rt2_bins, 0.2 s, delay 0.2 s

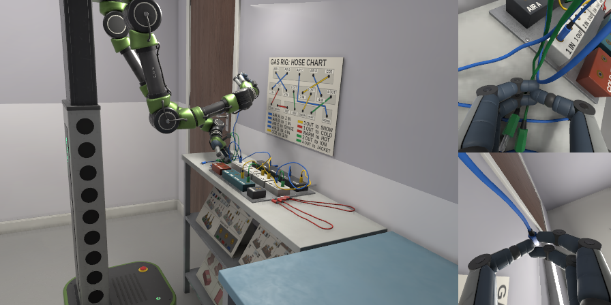R 605 -60 1280, 20 84 50, -94 2 34, 0, tips 0 -9 129, 12 11 131, -12 -2 129. L 535 -63 863, 16 -69 -71, -85 -46 26, 0, tips 0 2 127, 12 -2 129, -12 -2 128. Base. Camera -272 -1547 1334, 47 85 -24, 88 -47 3

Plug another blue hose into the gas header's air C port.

0 128 128 128 128 128 128 255 128 128 128 128 128 128 128 128 128 128 128 128 128 128 128 255 128 128 128 128 128 128 128 128 128 128 128 128
